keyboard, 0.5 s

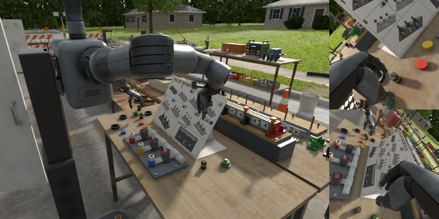R 165 358 815, 0 100 0, -10 0 100, 25, tips 17 26 124, 25 67 124, 6 67 125, -13 40 66. L -214 568 1402, 1 100 -1, -99 0 -17, 50, tips 16 -14 124, 27 -80 125, 6 -80 125, -13 -40 67. Base. Camera 665, 0 39 92, 100 0 0

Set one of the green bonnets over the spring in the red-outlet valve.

L> a16 f16 w49 q6 x1
